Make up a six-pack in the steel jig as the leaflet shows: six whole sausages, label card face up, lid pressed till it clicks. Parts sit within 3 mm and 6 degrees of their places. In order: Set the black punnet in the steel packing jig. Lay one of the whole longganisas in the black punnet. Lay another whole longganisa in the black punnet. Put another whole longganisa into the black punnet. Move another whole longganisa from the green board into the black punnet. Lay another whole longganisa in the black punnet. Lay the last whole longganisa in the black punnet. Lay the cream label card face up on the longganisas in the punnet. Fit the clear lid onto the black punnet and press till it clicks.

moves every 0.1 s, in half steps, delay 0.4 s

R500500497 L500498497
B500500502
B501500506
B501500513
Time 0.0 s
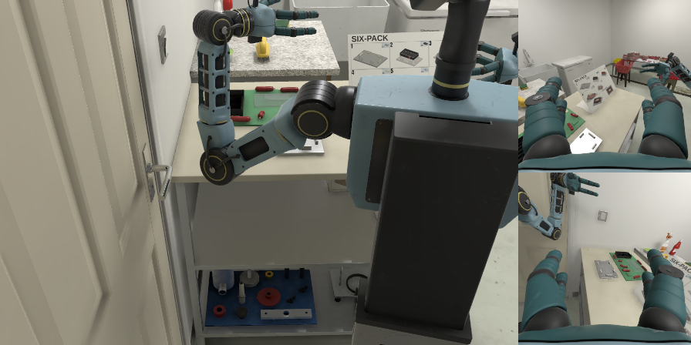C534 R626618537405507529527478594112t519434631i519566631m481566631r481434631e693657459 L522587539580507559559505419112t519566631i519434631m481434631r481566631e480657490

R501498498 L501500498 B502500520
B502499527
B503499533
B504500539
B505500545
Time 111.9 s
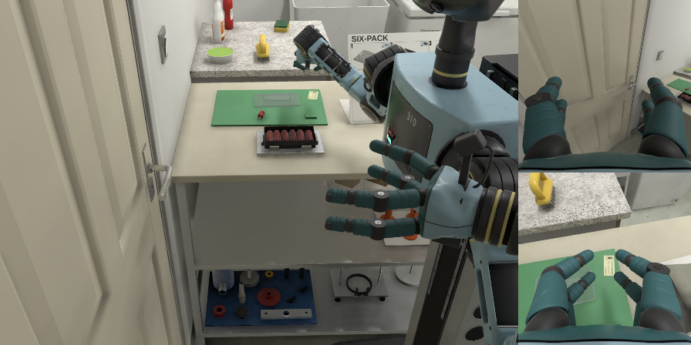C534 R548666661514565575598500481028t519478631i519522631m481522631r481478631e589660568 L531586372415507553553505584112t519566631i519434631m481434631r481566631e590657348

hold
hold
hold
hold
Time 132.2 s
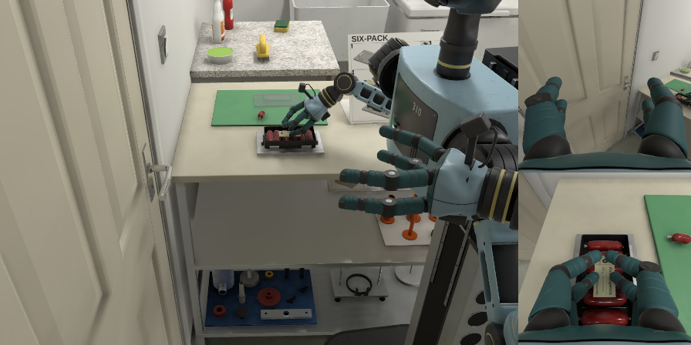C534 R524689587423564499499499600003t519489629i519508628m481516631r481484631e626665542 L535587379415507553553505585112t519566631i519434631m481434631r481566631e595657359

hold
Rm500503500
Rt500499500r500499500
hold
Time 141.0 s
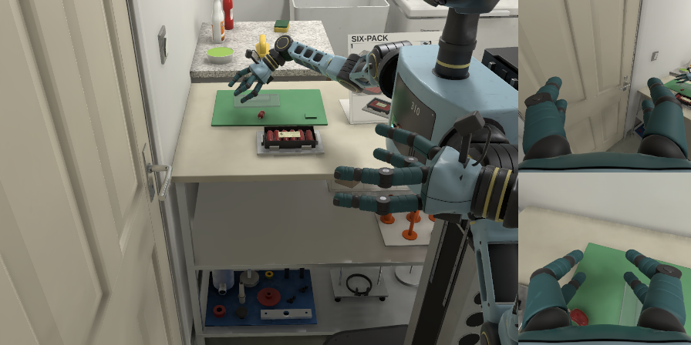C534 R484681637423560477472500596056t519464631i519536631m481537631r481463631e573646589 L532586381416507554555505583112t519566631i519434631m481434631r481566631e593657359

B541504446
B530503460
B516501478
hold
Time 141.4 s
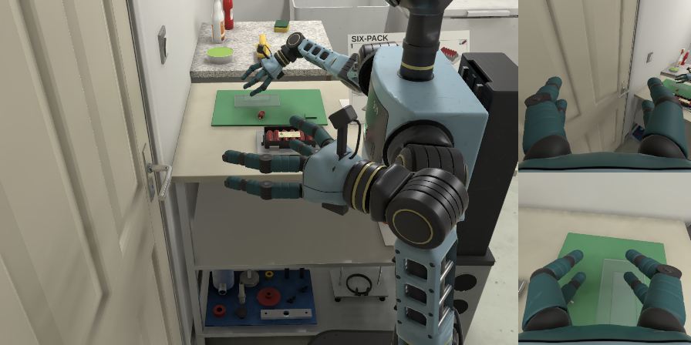C534 R495682653421561492490500600056t519464631i519536631m481537631r481463631e575646590 L494587393428507569570505572112t519566631i519434631m481434631r481566631e550657360

hold
hold
hold
hold
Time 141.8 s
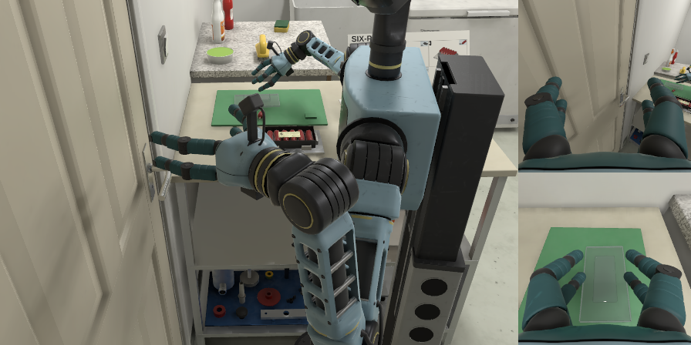C534 R501682660420561498498500600056t519464631i519536631m481537631r481463631e576646591 L480587400434507575575505566112t519566631i519434631m481434631r481566631e533657363

hold
hold
hold
R497508497
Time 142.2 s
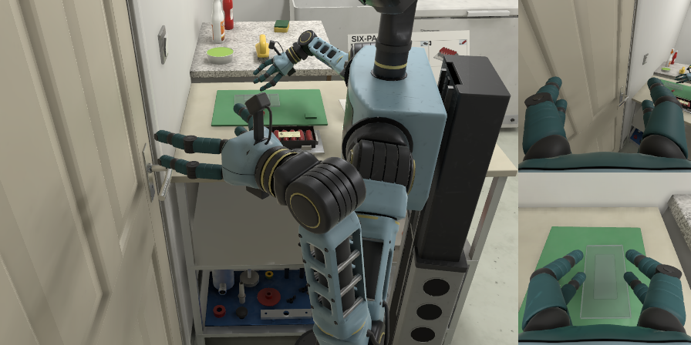C534 R502682660420560498498500600056t519464631i519536631m481537631r481463631e576646591 L481587400434507575575505566112t519566631i519434631m481434631r481566631e533657363

R489522498
R483538498
R480546499
R486548498
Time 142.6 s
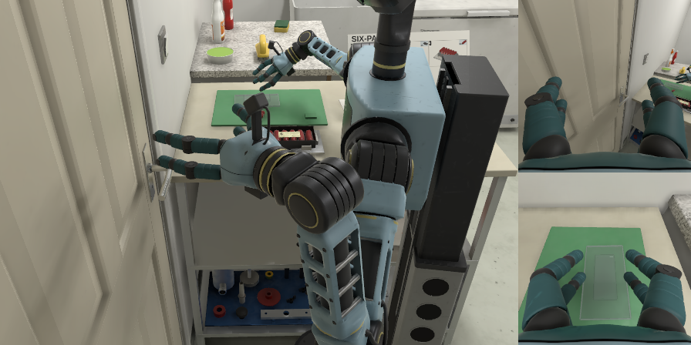C534 R502682660420560498498500600056t519464631i519536631m481537631r481463631e576646591 L481586400434507574575505566112t519566631i519434631m481434631r481566631e533657363

R491542498
R498530499
R501520498
hold
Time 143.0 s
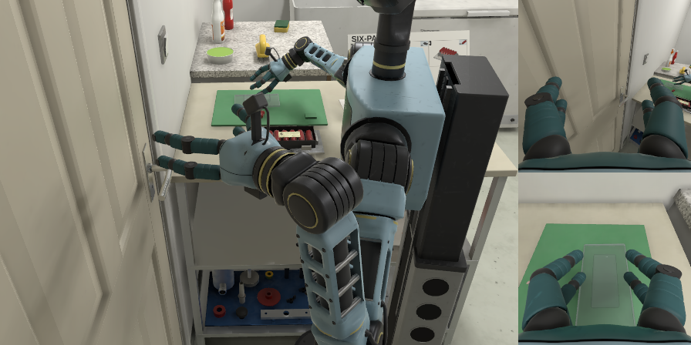C534 R499688660420560498498500600056t519464631i519536631m481537631r481463631e572647591 L481586400434507574575505566112t519566631i519434631m481434631r481566631e533657363

hold
hold
Rt500505500i500495500m500495500r500505500
hold
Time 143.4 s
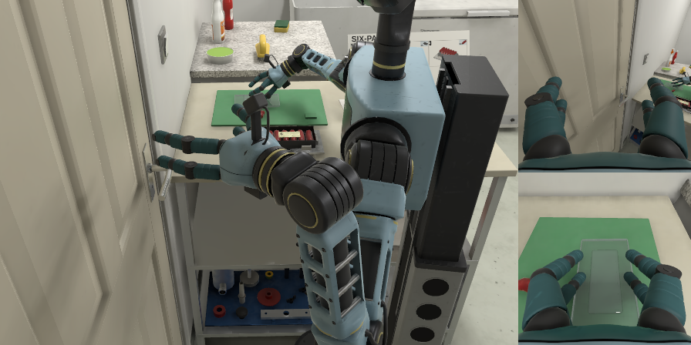C534 R498694660420560498498500600056t519464631i519536631m481537631r481463631e569648590 L481586400434507574575505566112t519566631i519434631m481434631r481566631e533657363

Rt500505500m500495500r500505500
Rt500505500i500495500m500495500r500505500
Rt500505500i500495500m500495500r500505500
Rt500501500i500499500m500498500r500502500
Rt500503499i500495499m500494499r500506499
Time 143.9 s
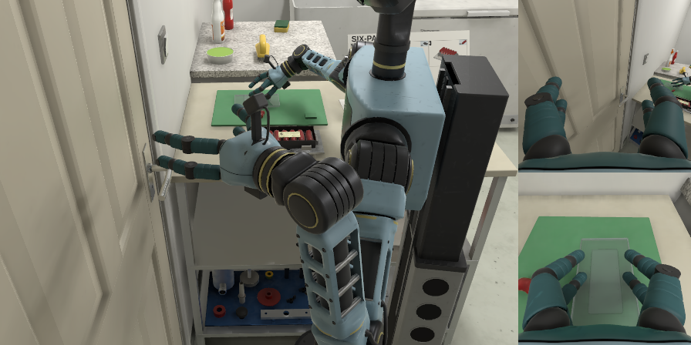C534 R498694660420560498498500600051t519467631i519533631m481534631r481466631e569648590 L481586400434507574575505566112t519566631i519434631m481434631r481566631e533657363

Rt500506498i500489497m500488497r500512497
Rt500510498i500485497m500483496r500517496
Ri500488497
Rt500496501i500506502m500497500r500502500
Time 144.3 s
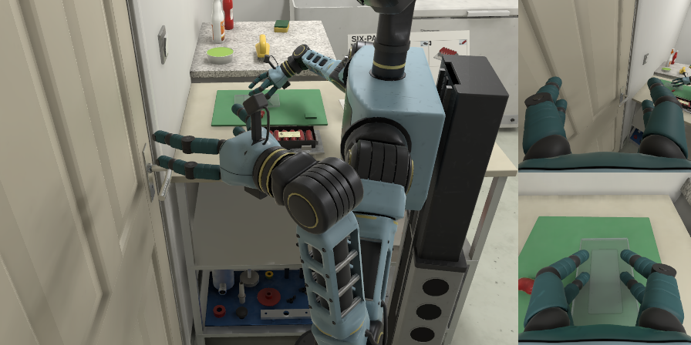C534 R498694660420560498498500600042t519471631i519529631m481531631r481469631e569648590 L481586400434507574575505566112t519566631i519434631m481434631r481566631e533657363

Rt500493502r500503501
hold
Rm500495500r500505500
Rm500494500
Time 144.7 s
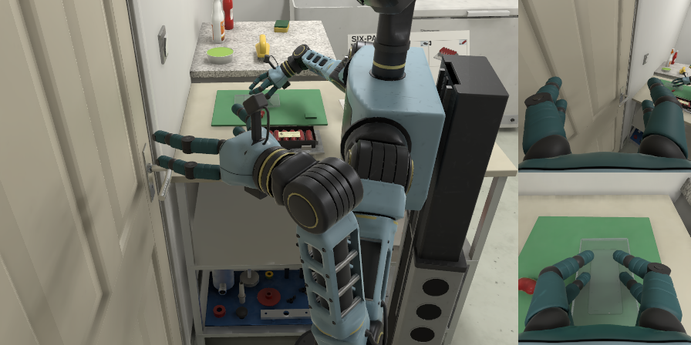C534 R498694660420560498498500600021t519480629i519517628m481530631r481471631e569648590 L481586400434507574575505566112t519566631i519434631m481434631r481566631e533657363

Rr500506499
Rm500493499
R501488498m500493499r500507499
R501476498m500492499r500508498
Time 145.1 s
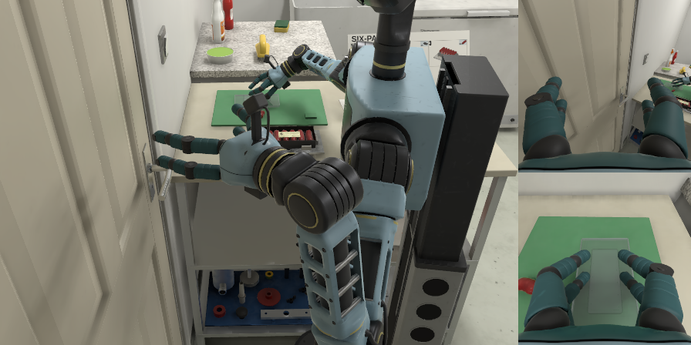C534 R498694660420560498498500600038t519473631i519527631m481530632r481470632e569648590 L481586400434507574575505566112t519566631i519434631m481434631r481566631e533657363

R501454496
R503436490m500491499r500509498
R506426466m500491498
R511428438m500490498r500509498
R523442409r500510498
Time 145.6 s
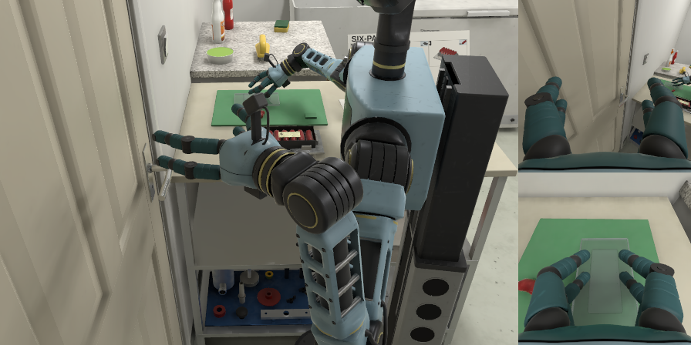C534 R498691660420561498498500600038t519473631i519527631m481530632r481470632e570648590 L481586400434507574575505566112t519566631i519434631m481434631r481566631e533657363

R534458390m500489498
R545472380r500511498e595544432
R550482377m500488497e589540424
R553492377r500512497e583534418
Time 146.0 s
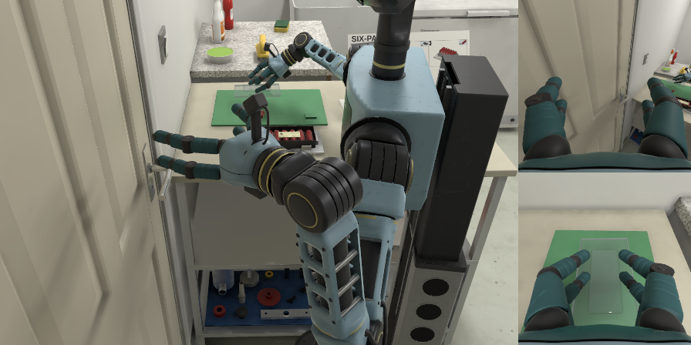C534 R499679651421561499499500600038t519473631i519527631m481530632r481470631e582651587 L481586400434507574575505566112t519566631i519434631m481434631r481566631e533657363

R554498378
R556502379m500487497r500513497
R557504378
R557506378r500513497
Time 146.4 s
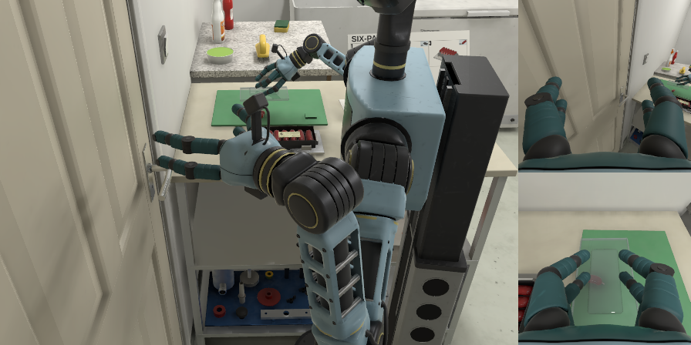C534 R505675633420561500499499600038t519473631i519527631m481530632r481470631e595657577 L481586400434507574575505566112t519566631i519434631m481434631r481566631e533657363

R559508379499500502500m500486497r500514497
R556510385
R553510392m500485496r500515497
R542508414
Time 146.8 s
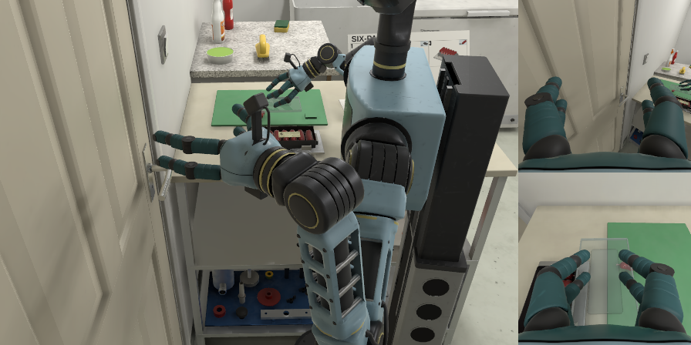C534 R516676609420560500499499600038t519473631i519527631m481530631r481470631e610662556 L481586400434507574575505566112t519566631i519434631m481434631r481566631e533657363

R528506440m500484496
R516504469r500516496
Rr500517496
Rm500484496
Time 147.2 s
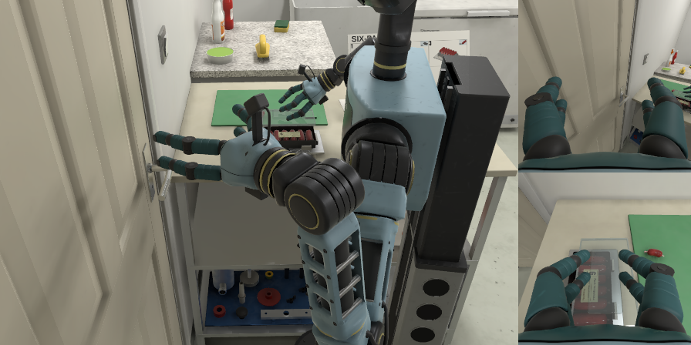C534 R524677592420560501500499600038t519473631i519527631m481529631r481470631e616662539 L481586400434507574575505566112t519566631i519434631m481434631r481566631e533657363

R500502500m500483496
Rr500518496
hold
R497508500m500482495r500519495
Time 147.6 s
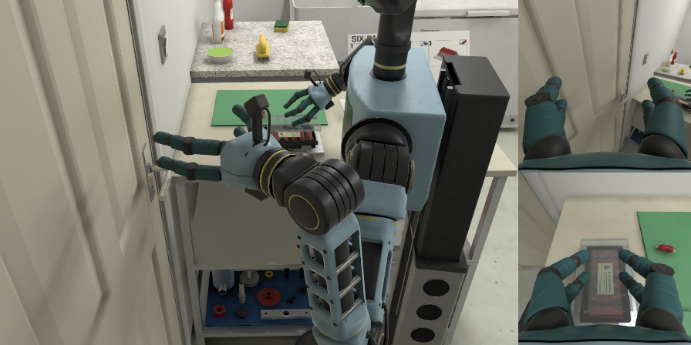C534 R526677586420560500500499600038t519473631i519527631m481529631r481470631e619660530 L481587400434507574575505566112t519566631i519434631m481434631r481566631e533657363

R493518502
R489530501498498499500r500520495
R486536501m500481495
R489536501
R493530502r500521495
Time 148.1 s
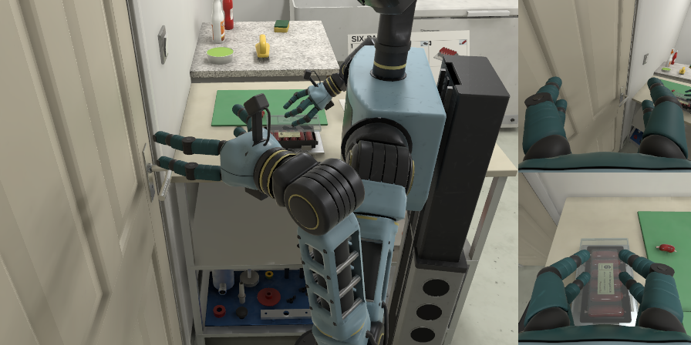C534 R526678586420560500499500600038t519473631i519527631m481529631r481470631e619660530 L481587400434507574575505566112t519566631i519434631m481434631r481566631e533657363

R497524500m500480495
R500518500r500522494
R500514500
R502510501
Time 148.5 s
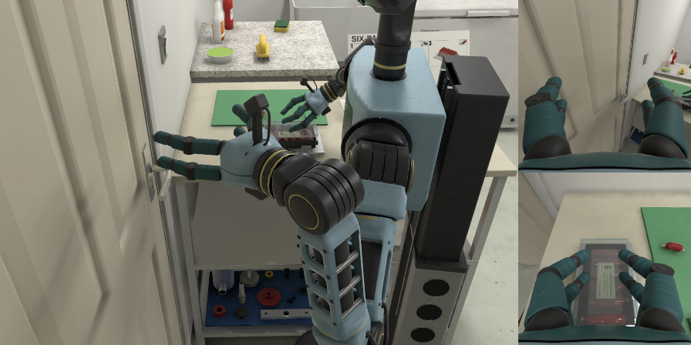C534 R524684586420560498498500600038t519473631i519527631m481529631r481470631e617662530 L481587400434507574575505566112t519566631i519434631m481434631r481566631e533657363

Rm500479494r500522494
Rm500478494
Rr500523493
hold
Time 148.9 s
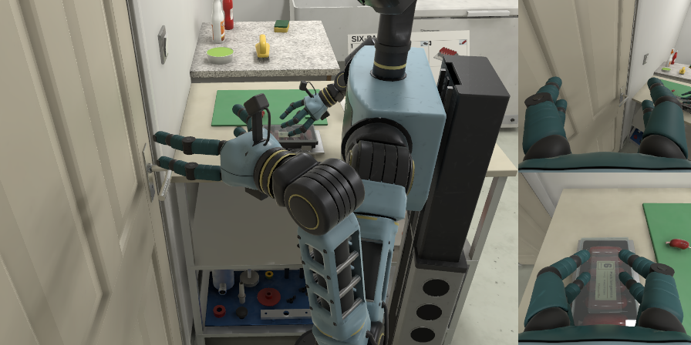C534 R523687586420560499498500600038t519473631i519527631m481530631r481471631e617662530 L481586400434507574575505566112t519566631i519434631m481434631r481566631e533657363

Rm500477494
R500502500m500477493
R500504500m500476493r500524493
hold
R499508502
R497512500m500475493
R497516500r500525492
R497520500m500474492
R496520502
R496520502m500473492
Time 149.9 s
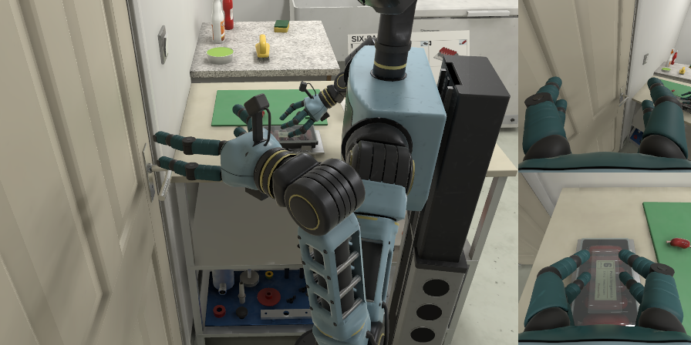C534 R523687586420560499498500600038t519473631i519527631m481530631r481471631e616663530 L481587399434507575575505566112t519566631i519434631m481434631r481566631e533657363

Rm500472492
Rm500471492
Rm500470491
Rr500524493
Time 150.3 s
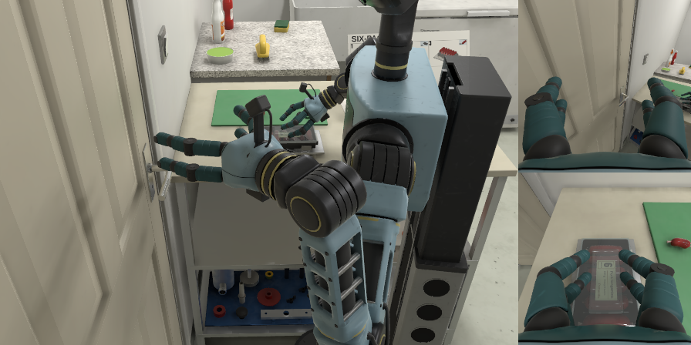C534 R523688586420560499499499600038t519473631i519527631m481531631r481473631e616663529 L482587399434507575575505566112t519566631i519434631m481434631r481566631e533657363

Rm500469491
Rm500469490
Rm500468490
R497516503
R497510503m500467490
R499504502m500466489r500525493
R499498502
R500492500m500466489
R500490500m500466488
